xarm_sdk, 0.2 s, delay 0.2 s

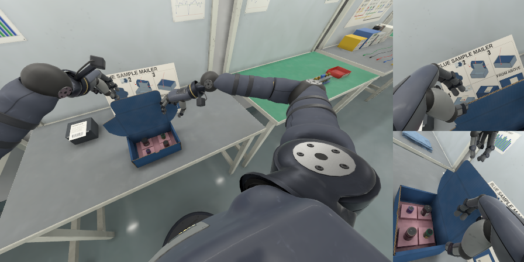R 541 -197 1005, 18 26 -95, 61 73 31, 53, tips 15 13 125, 24 81 126, 7 81 126, -10 40 66, -22 39 60. L 638 -24 1123, 20 -37 -91, -96 13 -26, 19, tips 15 -30 124, 24 -64 125, 6 -64 125, -10 -40 66, -21 -39 60. Base. Camera 113 -43 1421, 52 -35 -78, -56 -83 0
right.set_servo_cartesian([541.0, -196.9, 1004.6, 161.8, -1.7, 140.8])
right.set_gripper_position(473)
right.move_thumb(15.0, 12.6, 124.5)
right.move_index(23.9, 80.7, 125.8)
right.move_middle(6.5, 81.4, 125.6)
right.move_ring(-9.6, 39.9, 65.8)
right.move_little(-21.5, 38.8, 59.8)
left.set_servo_cartesian([637.6, -23.7, 1122.8, -164.1, -19.3, -103.0])
left.set_gripper_position(171)
left.move_thumb(15.2, -29.5, 124.3)
left.move_index(23.9, -63.8, 125.5)
left.move_middle(5.8, -63.8, 125.5)
left.move_ring(-10.0, -40.2, 65.9)
left.move_little(-21.2, -39.2, 59.6)
base.move(0.0, 0.0, 0.0)

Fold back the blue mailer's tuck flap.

right.set_servo_cartesian([552.0, -231.6, 1032.5, 162.0, -12.0, 126.0])
right.set_gripper_position(475)
right.move_thumb(15.1, 12.2, 124.5)
right.move_index(23.9, 81.4, 125.7)
right.move_middle(6.7, 81.6, 125.6)
right.move_ring(-9.6, 39.9, 65.7)
right.move_little(-21.4, 38.8, 59.9)
left.set_servo_cartesian([637.8, -23.8, 1122.9, -164.1, -19.3, -103.0])
left.move_thumb(15.2, -29.6, 124.3)
left.move_index(23.9, -63.7, 125.5)
left.move_ring(-10.1, -40.4, 65.7)
left.move_little(-20.6, -39.2, 60.0)
